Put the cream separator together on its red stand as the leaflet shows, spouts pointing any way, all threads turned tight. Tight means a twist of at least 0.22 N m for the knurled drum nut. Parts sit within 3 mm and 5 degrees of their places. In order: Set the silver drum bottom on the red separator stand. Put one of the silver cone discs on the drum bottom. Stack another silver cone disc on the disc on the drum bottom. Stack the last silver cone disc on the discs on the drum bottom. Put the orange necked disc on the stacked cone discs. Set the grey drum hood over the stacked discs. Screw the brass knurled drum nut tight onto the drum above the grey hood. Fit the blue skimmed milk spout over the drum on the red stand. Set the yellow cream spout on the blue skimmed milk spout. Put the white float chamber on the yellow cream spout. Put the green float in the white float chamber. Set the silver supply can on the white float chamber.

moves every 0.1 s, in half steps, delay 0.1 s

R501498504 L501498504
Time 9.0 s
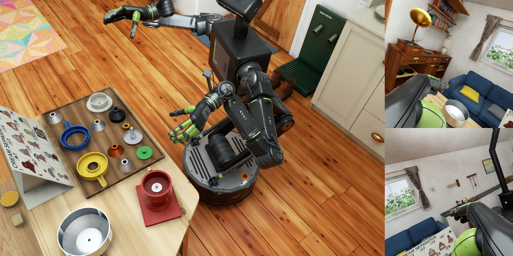C549 R433676529453535419414461533096t515488623i521606624m504606625r487607622l472604602e457716616 L489704430409540489497520598096t515512623i521394624m504394625r487393622l472396602e578738424

Rm500498500
Ri498500500m500481499r500489501l500498501
Ri496500500m500456485r500458494l502476507
Ri495500500m502444462r502436467l506446496
Rm502458456r503448447l507438468
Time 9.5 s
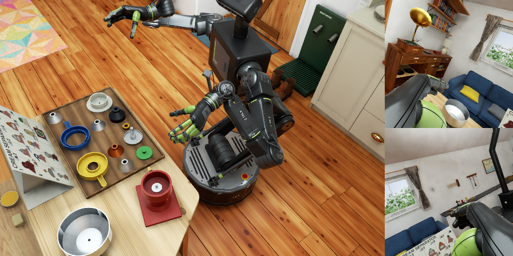C549 R433676529453535419414462533086t515488623i518605624m504573618r487578620l473590608e457716616 L489704431409540489497520598096t515512623i521394624m504394625r487393622l472396602e578738424

Ri498500500m502482468r502476456l504462454
Rl502488462
Rm500499494l500500484
Rm500500496r500501495l501500495
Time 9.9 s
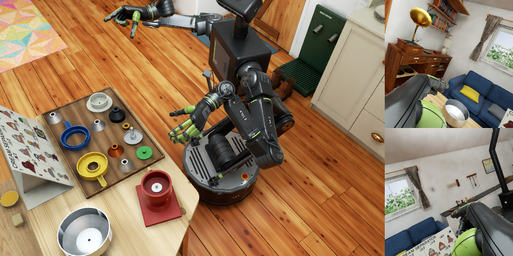C549 R433676529453535419414462533072t515488623i516605624m506544578r490540571l478539563e457716616 L489704431409540489497520598096t515512623i521394624m504394625r487393622l472396602e578738424

Rr500500498 B501501503
Rm500500498r500500498 B503502513
Rr500500498l500500499 B506505525
Rr500500498 B509507538
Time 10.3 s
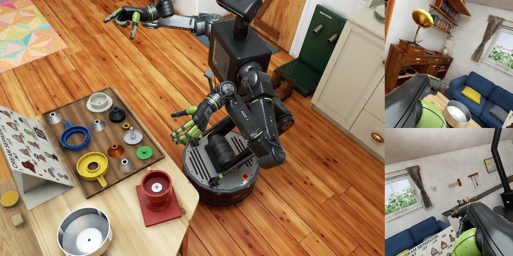C549 R433675526455535418413462531072t515488623i516605624m506544575r490540568l479539560e455716614 L492703428409540486494520598096t515512623i521394624m504394625r487393622l472396602e580738423

B511510549
B513512558
L502498499 B515513565
B516514571
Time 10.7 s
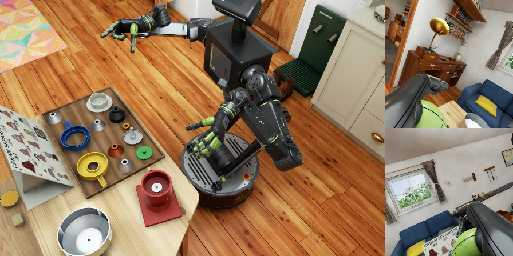C549 R436676500468535412409462517072t515488623i516605624m506544574r490540566l479539559e445716593 L509704412413540473479520596096t515512623i521394624m504394625r487393622l472396602e595738422

B516515575
B517515576
B517515576
B516515572
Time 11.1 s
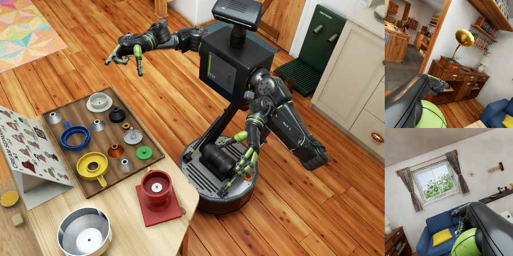C549 R448676464489535407408462496072t515488623i516605624m506544574r490540566l479539559e435716557 L538704395421540454458520589096t515512623i521394624m504394625r487393622l472396602e620738424

B515514567
B514512559
B511510551
B509507540
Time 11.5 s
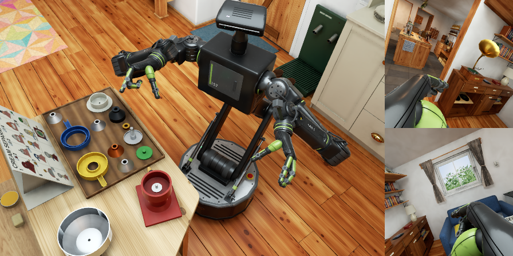C549 R464676435507535407410461478072t515488623i516605624m506544574r490540566l479539559e434716523 L566704385432540439442520579096t515512623i521394624m504394625r487393622l472396602e641738430

B506505528
B504503515
hold
hold
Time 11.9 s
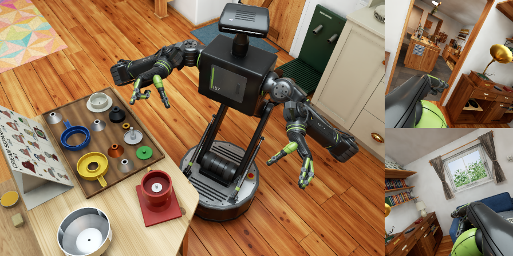C549 R472676426514535407412461472072t515488623i516605624m506544574r490540566l479539559e435716508 L577704384436540434436520574096t515512623i521394624m504394625r487393622l472396602e650738434

hold
hold
hold
R474498499506496500500t500504501i500496501
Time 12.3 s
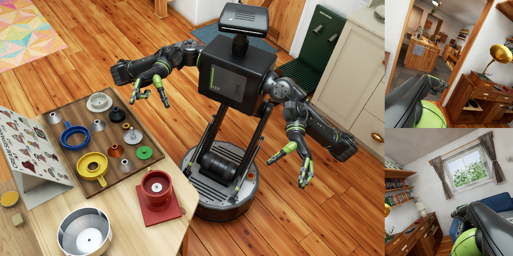C549 R471676426514535407412462472072t515488623i516605624m506544574r490540566l479539559e435716508 L577704384436540434436520574096t515512623i521394624m504394625r487393622l472396602e650738434

R445496498514494499500t500512501i500489501
R419498497523490500500t500511501i500488501
R409504497530488499500t500512499i499486495
R408512501533486498500t500510494i500487488
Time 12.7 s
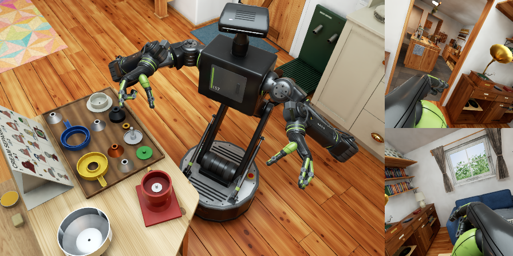C549 R456677424520550416414468460052t515500624i515591624m506544574r490540566l479539559e431715516 L576704384436540434436520574096t515512623i521394624m504394625r487393622l472396602e650738434

R416520505533486498500t500512487i501487483
R423534513530486499500t500511484i501490487
R430550519526488501500t501510488i501490494e487506539
R441568529522492500500t501513494i501491499
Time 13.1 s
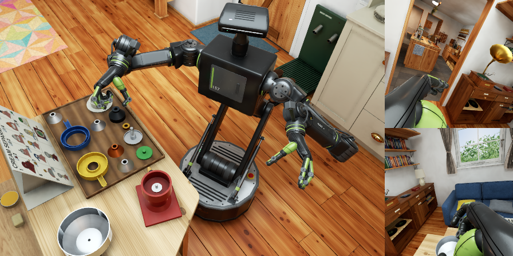C549 R441684426529566430418479447031t516514611i516576608m506544574r490540566l479539559e430714521 L577704384436540434436520574096t515512623i521394624m504394625r487393622l472396602e650738434

R454578537519492499500t500502499i501498499
R470586544519492499500t500509497i501491497m500500498r500501498l500501498
R479590547517494500500t500501499i500498500m501500500r500501500l500501500
R488590552514494499500t501502499l500500501
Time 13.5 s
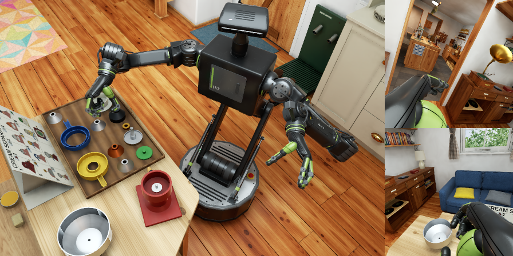C549 R432705436533576443422488439016t516524606i518567606m506544573r490540565l478539558e426722535 L576704384436540434436520574096t515512623i521394624m504394625r487393622l472396602e650738434

R494588556513494499500t501501501m500500501r500500501
R500584560511496500500t501506499i501494498m500500499r500500499l501500499
R502582561508496499500t500502500i500501500m499500500r500499500l501500500e505510595
R506582564506496500500
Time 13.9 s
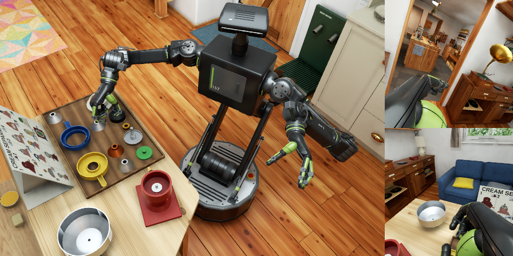C549 R431724449535580451424493435012t517527606i518565606m506544573r490540566l479539559e426727554 L576704384436540434436520574096t515512623i521394624m504394625r487393622l472396602e650738434

R509582567504498500500m500500501
R513578568504498500500
R516578569506498498500
R517578571506498498500
